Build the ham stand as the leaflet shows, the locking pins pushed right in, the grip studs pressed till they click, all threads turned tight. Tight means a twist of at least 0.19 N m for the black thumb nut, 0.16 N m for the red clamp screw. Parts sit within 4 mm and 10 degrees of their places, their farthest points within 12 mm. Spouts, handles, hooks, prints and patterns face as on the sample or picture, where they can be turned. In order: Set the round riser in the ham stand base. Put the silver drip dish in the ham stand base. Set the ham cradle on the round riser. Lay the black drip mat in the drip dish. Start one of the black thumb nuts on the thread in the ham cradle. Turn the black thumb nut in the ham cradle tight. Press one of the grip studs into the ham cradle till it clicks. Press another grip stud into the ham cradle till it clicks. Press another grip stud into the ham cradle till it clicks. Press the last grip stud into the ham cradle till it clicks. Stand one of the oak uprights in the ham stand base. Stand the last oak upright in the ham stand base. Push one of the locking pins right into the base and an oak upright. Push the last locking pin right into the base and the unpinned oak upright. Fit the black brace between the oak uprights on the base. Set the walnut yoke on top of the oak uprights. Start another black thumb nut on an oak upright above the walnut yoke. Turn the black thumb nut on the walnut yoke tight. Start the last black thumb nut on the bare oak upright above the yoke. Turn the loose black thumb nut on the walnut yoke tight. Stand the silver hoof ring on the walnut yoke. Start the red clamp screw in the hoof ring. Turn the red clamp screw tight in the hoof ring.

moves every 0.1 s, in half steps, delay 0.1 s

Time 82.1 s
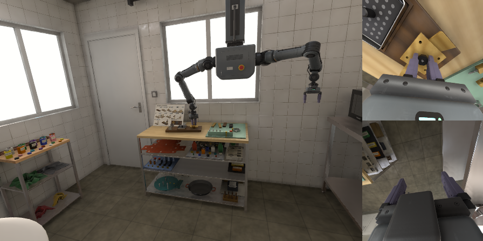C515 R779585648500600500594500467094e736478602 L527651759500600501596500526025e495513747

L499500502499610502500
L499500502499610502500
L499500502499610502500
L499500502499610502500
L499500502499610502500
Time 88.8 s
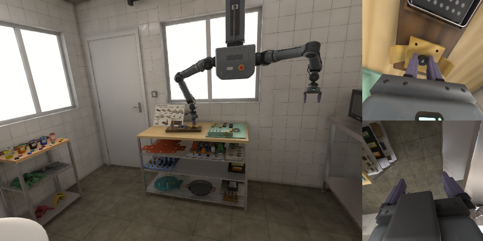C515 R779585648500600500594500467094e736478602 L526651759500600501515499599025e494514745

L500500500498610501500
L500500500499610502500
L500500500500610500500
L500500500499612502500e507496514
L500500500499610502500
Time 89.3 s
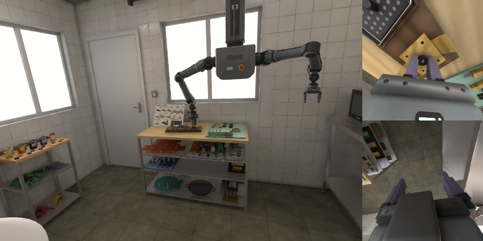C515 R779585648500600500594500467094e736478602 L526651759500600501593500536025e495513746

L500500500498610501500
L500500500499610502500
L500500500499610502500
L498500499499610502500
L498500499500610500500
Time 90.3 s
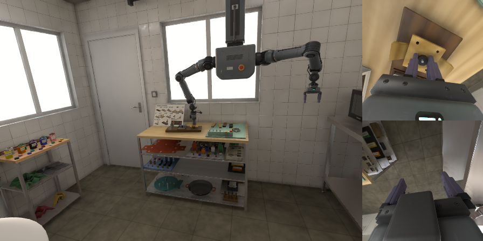C515 R779585648500600500594500467094e736478602 L527651759500600500500500400025e496512750

hold
hold
L498500501499500502510
L498500501499500502507
hold
hold
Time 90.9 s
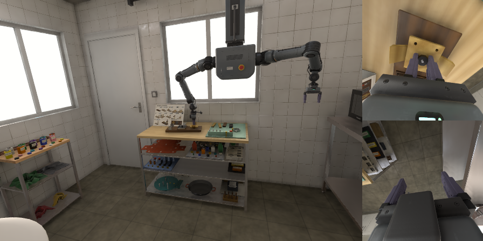C515 R779585648500600500594500467094e736478602 L527651759500600500494500400025e497512750

hold
hold
L502500499500496500500
L502500501500472500500
L500500500501444498500e499498502
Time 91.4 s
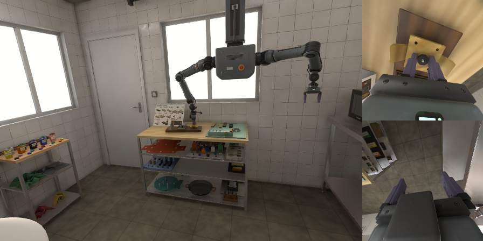C515 R779585648500600500594500467094e736478602 L526651759499600500495500400032e497512750

L500500500501418498500
L500500500500400500500
L501500498499392502500
L500500500502390501500
L500500500502390501500
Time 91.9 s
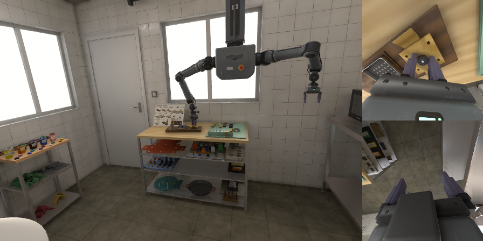C515 R779585648500600500594500467094e736478602 L526651759500600500567500426032e496513749

L499500498500390500500
L500500500500390500500
L500500500500390500500
L502500501500390500500
L500500500502390501500
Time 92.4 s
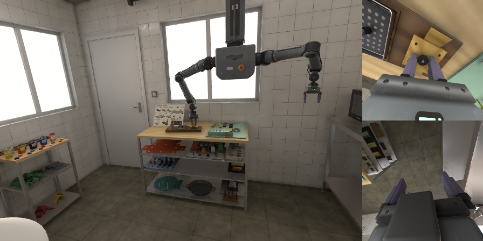C515 R779585648500600500594500467094e736478602 L526651759500600500598500521032e495513747

L500500500502390501500e499500498
L500500500500390500500
L501500502500390500500
L501500498500390500500
L501500498500390500500
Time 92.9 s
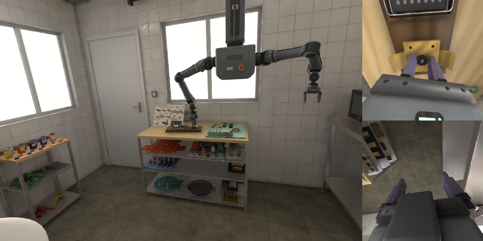C515 R779585648500600500594500467094e736478602 L526651759500600500531500595032e494514745

L500500500502390501500
L499500502502390501500
L500500500500390500500
L500500500500390500500
L500500500500390500500e501500498
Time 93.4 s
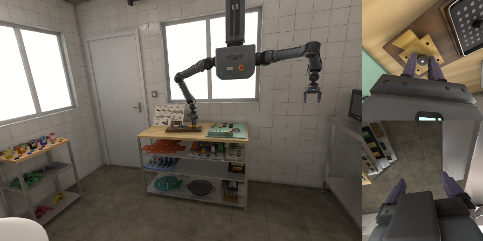C515 R779585648500600500594500467094e736478602 L526651759499600500434499575032e494515743

L500500500501390498500
L501500502502390501500
L499500498500390500500
L500500500500392500500
L498500501500408500500
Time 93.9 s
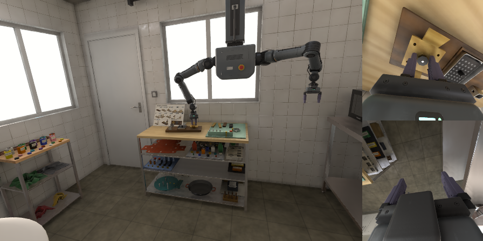C515 R779585648500600500594500467094e736478602 L527651759500600500402500481032e493516741

L500500500502430501486
L501500498500460500500
hold
hold
hold
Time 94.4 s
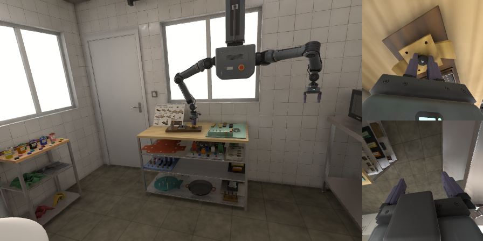C515 R779585648500600500594500467094e736478602 L526651759500600500426500433025e493516740

hold
L500500500500504500500
L500500500500528500490
L499500502500556500500
L499500502500582500500e503496513
L499500502500600500500
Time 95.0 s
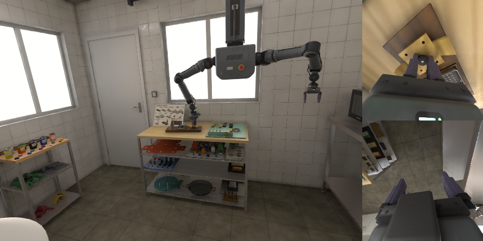C515 R779585648500600500594500467094e736478602 L526651759500600500413500451025e493516740

L499500502500608500500
L499500502500612500500
L500500500500614500500
L500500500500610500500
L500500500500458500490
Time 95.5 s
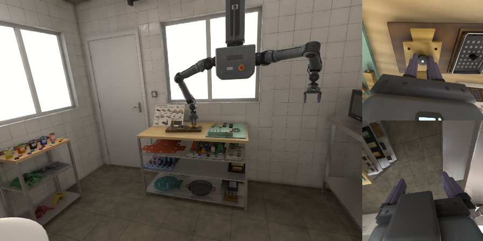C515 R779585648500600500594500467094e736478602 L527651759500600500410500544027e493515742

hold
hold
L500500500
hold
L500500500500490500490
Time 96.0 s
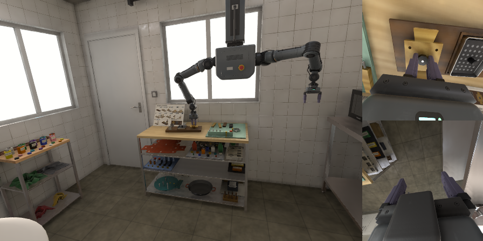C515 R779585648500600500594500467094e736478602 L526651759500600500404500527025e493515742

L500500500500474500500
L500500500500452500500
L500500500500434500500
L500500500500428500500
L500500500500426500500
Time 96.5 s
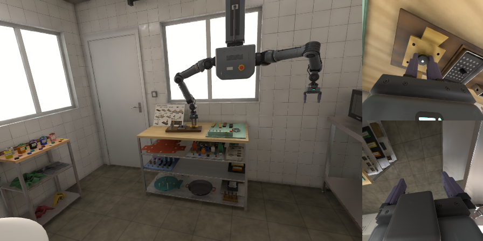C515 R779585648500600500594500467094e736478602 L526651759500600500400500490025e493516741

L500500500500426500500
L500500500500428500500
L500500500500428500500e500500500
L500500500500428500500
L500500500500440500500
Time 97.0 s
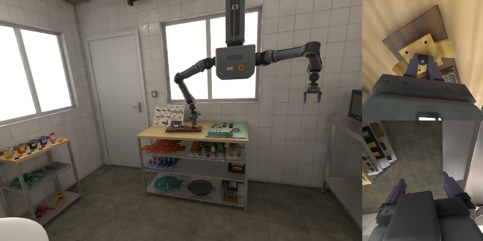C515 R779585648500600500594500467094e736478602 L526651759500600500429500430025e493516740

L502500501500458500500
L504500501500472500500e495514472
L502500501500478500500e491524450
L502500501500486500500
hold
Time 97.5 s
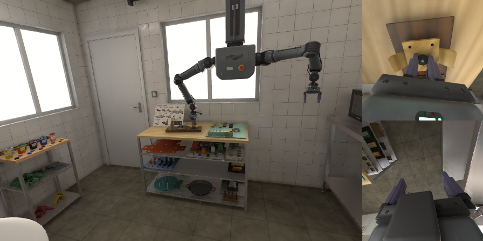C515 R779585648500600500594500467094e736478602 L526651759500600500457500410025e491519734

hold
L502500501
hold
L500500500
L500500500500502500510
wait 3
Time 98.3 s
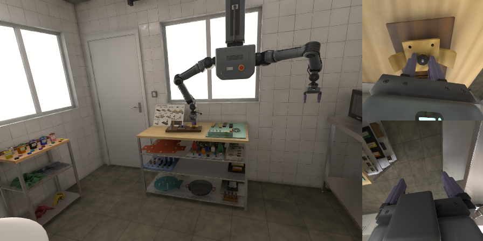C515 R779585648500600500594500467094e736478602 L526651759500600500456500410035e491519733

hold
hold
L500480500e491488487
L500458500e483478477
L498440499500504500500e480466476
L499432504500510500519e479458480
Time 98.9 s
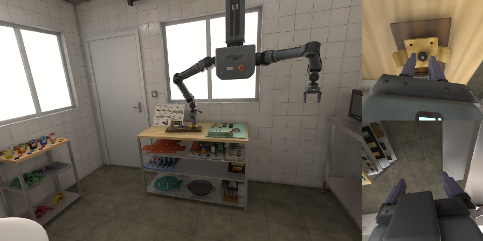C515 R779585648500600500594500467094e736478602 L526645759500600500456500410035e490517731

L501446513500524500500e487468494
L503468519500540500500
L506484524498554499500
L505492528498564499500
L504502530500570500500
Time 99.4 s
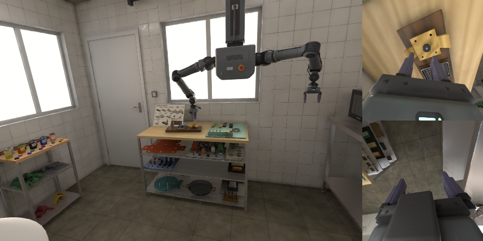C515 R779585648500600500594500467094e736478602 L527635763500600500428500431051e487510730

L504506530500570500500
L504508530500570500500
L504508530500568500500
L503510526498562499500
L504510524500552500500
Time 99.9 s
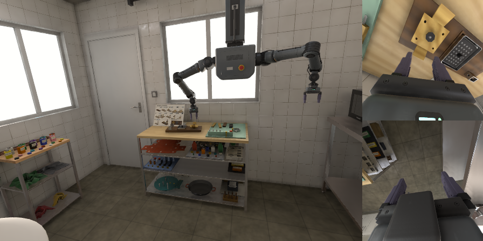C515 R779585648500600500594500467094e736478602 L528636772500600500401500489054e489515732

L502516515500534500500
L500522506500518500500
L501516502500508500500
hold
hold
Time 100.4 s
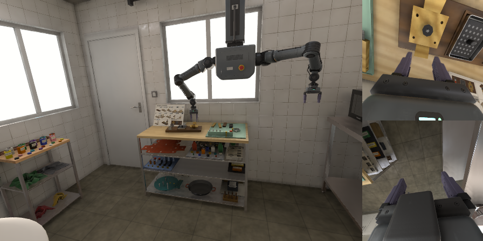C515 R779585648500600500594500467094e736478602 L529640775500600500401500513054e492520733

hold
L500516500500502500500
L502532501500504500500
L505544497500504500500
L502548499500506500500
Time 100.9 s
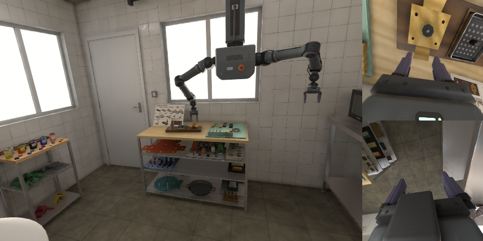C515 R779585648500600500594500467094e736478602 L529645774500600500401500514054e493523733

L502542501500506500500
L502532501
L502516501
hold
hold
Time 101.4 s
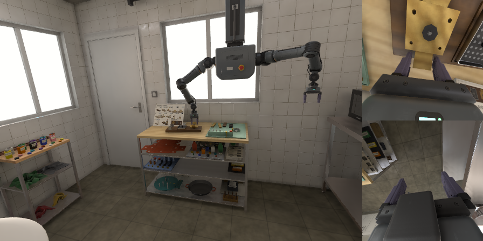C515 R779585648500600500594500467094e736478602 L529653774500600500402500517054e497531732

L500500500500502500460
L500500500500502500460
L500500500500500500460
hold
hold
L500500500500500500460
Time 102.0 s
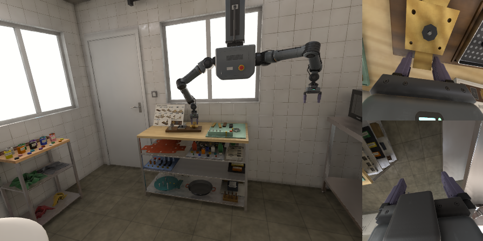C515 R779585648500600500594500467094e736478602 L529653774500600500402500518046e497531732

L500500500500500500490
L500500500500500500490
L500500500500500500490
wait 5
L500500500500500500513
hold
hold
hold
hold
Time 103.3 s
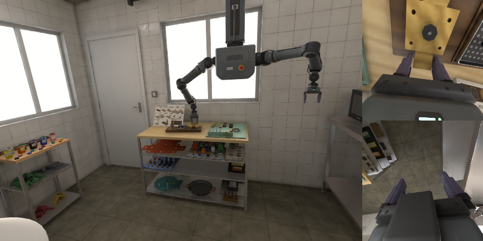C515 R779585648500600500594500467094e736478602 L529653774500600500402500518053e497531732

hold
L500482500
L500462500
L498446499
L499440498500498500484
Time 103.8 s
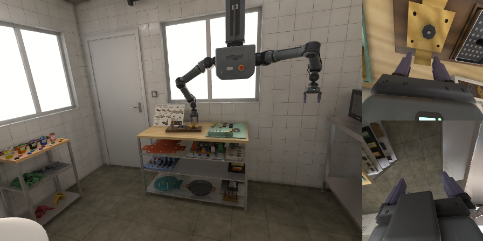C515 R779585648500600500594500467094e736478602 L529648774500600500402500518053e495527732

L497450489500490500500
L496466478501480498500
L494482467501472498500
L493490463500468500500
L492496461500466500500
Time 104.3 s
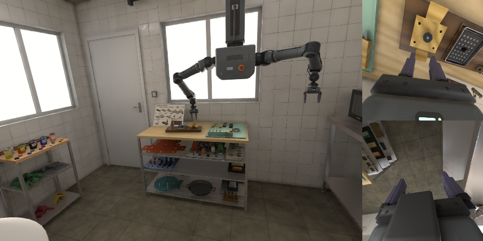C515 R779585648500600500594500467094e736478602 L528638769500600500400500501037e489516732

L492500462500466500500
L493504465500468500500
L496508470500474500500
L495514480500484500500
L499520489500492500500
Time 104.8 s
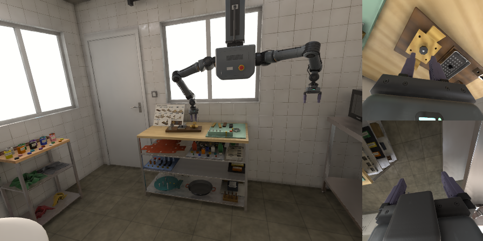C515 R779585648500600500594500467094e736478602 L526639760500600500404500473037e487511730

L499514496500496500500
hold
hold
hold
L502512501
